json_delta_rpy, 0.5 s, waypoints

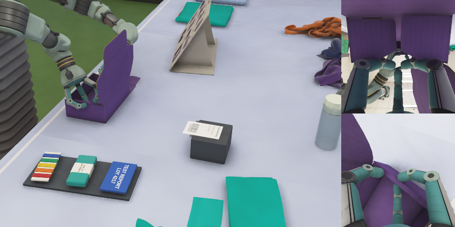R 544 -112 853, 55 -29 -78, -82 -3 -57, 28, tips 0 -40 133, 13 0 131, -12 6 135. L 539 78 883, -5 -92 -38, 88 15 -46, 13, tips 0 15 133, 12 -7 132, -13 -7 132. Base. Camera 1156 -1378 1656, -21 83 -51, 97 26 3

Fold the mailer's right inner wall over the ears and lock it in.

{"right": {"position": {"x": 1.0, "y": 0.5, "z": 1.9}, "rotation": {"roll": -0.3, "pitch": 2.5, "yaw": -0.2}, "grip": 0.08, "thumb": {"thumb_x": 0.0, "thumb_y": 4.4, "thumb_z": 3.2}, "index": {"index_x": -16.5, "index_y": -1.3, "index_z": -9.0}, "middle": {"middle_x": 9.7, "middle_y": -3.4, "middle_z": -6.4}}, "left": {"position": {"x": -0.1, "y": 0.4, "z": -10.0}, "rotation": {"roll": -0.3, "pitch": 0.2, "yaw": 0.1}, "grip": 0.14, "thumb": {"thumb_x": 0.0, "thumb_y": 1.8, "thumb_z": 0.1}, "index": {"index_x": 10.0, "index_y": 0.2, "index_z": 3.9}, "middle": {"middle_x": -0.2, "middle_y": -0.2, "middle_z": 0.2}}}
